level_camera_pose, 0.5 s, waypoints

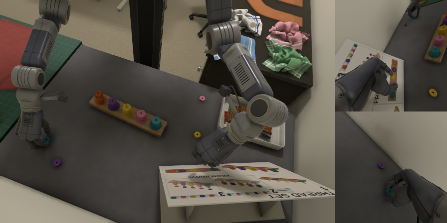R -375 724 269, 0 100 -3, -13 -3 -99, 17, tips 15 27 125, 24 58 126, 6 60 126, -10 41 58, -21 41 52. L 162 593 200, 3 99 10, 84 -8 53, 14, tips 15 -26 125, 15 -67 125, 6 -43 74, -10 -40 66, -21 -39 59. Base. Camera 740, 8 87 49, 100 -9 0
R406681317500600497487497401017t500500500i500500500m500500500r500500500l500500500 L541648300503599510584492553014t500500500i500500500m500500500r500500500l500500500 B500500500

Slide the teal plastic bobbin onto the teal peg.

R408669318500600497487497401003t501509498i499496499m500496499l501499501
